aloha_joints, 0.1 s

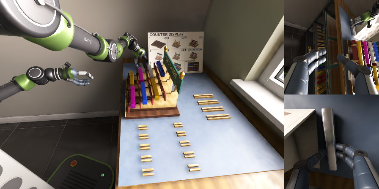R joints -7 51 37 -48 -70 -104, 790 -235 38, 9 -15 -98, -51 84 -18, 19, tips 0 -19 144, 12 17 147, -12 17 146. L joints -31 -28 129 55 -25 100, 417 -22 95, 68 -39 -62, 17 -74 65, 28, tips 0 23 146, 12 -22 147, -12 -22 146. Torso joints 604. Base. Camera -108 -528 523, 73 24 -64, 31 -95 1
[-0.541, -0.490, 2.259, 0.964, -0.432, 1.750, 0.22, 0.000, 0.023, 0.146, 0.012, -0.022, 0.147, -0.012, -0.022, 0.146, -0.121, 0.889, 0.638, -0.842, -1.217, -1.812, 0.15, 0.000, -0.019, 0.144, 0.012, 0.017, 0.147, -0.012, 0.017, 0.146, 0.604, 0.000, 0.000, 0.000]

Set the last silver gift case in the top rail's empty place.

[-0.541, -0.491, 2.259, 0.965, -0.432, 1.749, 0.22, 0.000, 0.023, 0.146, 0.012, -0.022, 0.147, -0.012, -0.022, 0.146, -0.126, 0.866, 0.734, -0.827, -1.273, -1.868, 0.04, 0.000, -0.010, 0.141, 0.012, 0.009, 0.144, -0.012, 0.009, 0.143, 0.604, 0.000, 0.000, 0.000]
